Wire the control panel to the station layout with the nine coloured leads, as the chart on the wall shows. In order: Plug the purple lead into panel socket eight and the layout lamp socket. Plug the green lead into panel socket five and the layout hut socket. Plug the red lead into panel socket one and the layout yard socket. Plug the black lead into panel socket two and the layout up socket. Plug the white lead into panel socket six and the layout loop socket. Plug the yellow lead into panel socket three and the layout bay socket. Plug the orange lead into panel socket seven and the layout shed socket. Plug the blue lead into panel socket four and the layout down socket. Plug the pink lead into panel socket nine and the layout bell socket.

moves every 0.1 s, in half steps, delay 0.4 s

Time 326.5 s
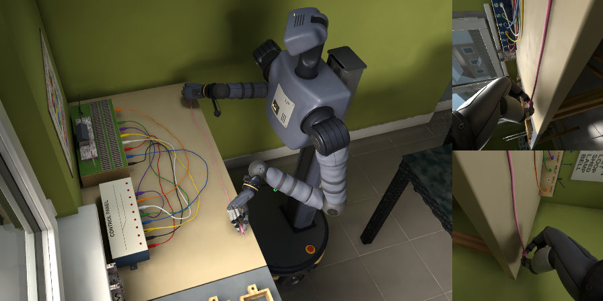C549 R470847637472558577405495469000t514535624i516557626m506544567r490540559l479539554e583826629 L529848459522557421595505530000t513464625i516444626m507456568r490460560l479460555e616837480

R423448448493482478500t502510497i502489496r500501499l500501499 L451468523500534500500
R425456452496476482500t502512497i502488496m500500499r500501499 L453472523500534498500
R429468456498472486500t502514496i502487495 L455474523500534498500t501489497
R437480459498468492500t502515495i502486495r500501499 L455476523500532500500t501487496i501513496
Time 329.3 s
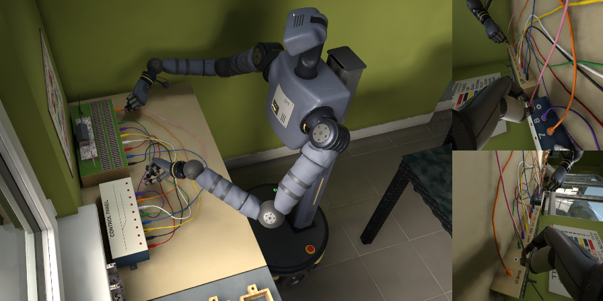C549 R407835595423557472530493405001t516535625i516557626m507545564r490542557l478541552e511812642 L439835500423558472533498406000t514464625i516443626m507455563r489457556l478459551e551818454

Lt501490497m500500501r500500501
R500500502 Ll501500501
hold
hold
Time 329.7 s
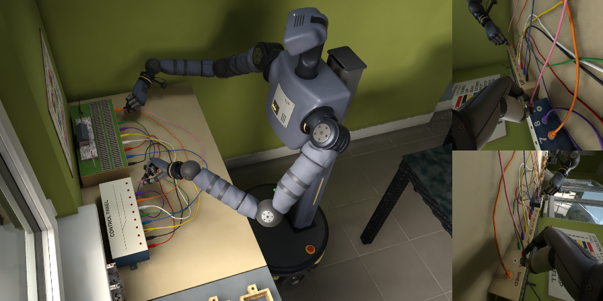C549 R407835594424557470532493405001t515535625i516557626m507545564r490542557l479541552e511812641 L438835500423558473531498405000t514464625i516443627m507455563r489457556l478459551e550817454

hold
R496512498t501512496i502489496 L498512500t502487495i502514495
R492526496i502488496m500500499r500501499l500500499 L494526498t502486495i502515495l500500499
R486532496t501513496 L488530496m500500499r500500499
R484528494 L484526494
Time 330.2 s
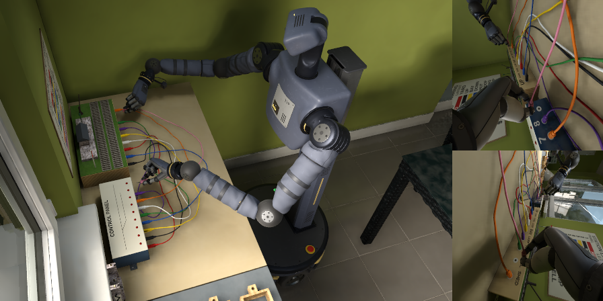C549 R407835595424557470532493405001t515535625i516557626m507545565r490542557l479541552e511812642 L438835500423558473531498405000t514464625i516443627m506455564r490457557l478459552e550817454

R486516494m500500499 L486516494
R488508496t501512496 L490506496
R490500496i502487496 L492500498
R494500498 L492498498
